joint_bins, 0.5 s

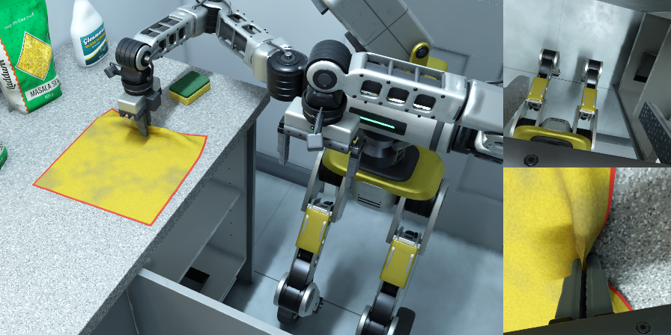R joints 86 121 -77 119 -84 97 -96, 201 -517 929, 1 0 -100, -100 -7 -1, 2. L joints 134 6 -93 82 -46 97 -102, 338 -44 1135, 0 0 -100, 0 -100 0, 110. Torso joints 332. Camera 1018 166 1832, -64 -31 -70, -45 89 1

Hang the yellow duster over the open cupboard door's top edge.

116 114 200 131 162 145 159 7 131 193 124 178 125 137 115 255 128
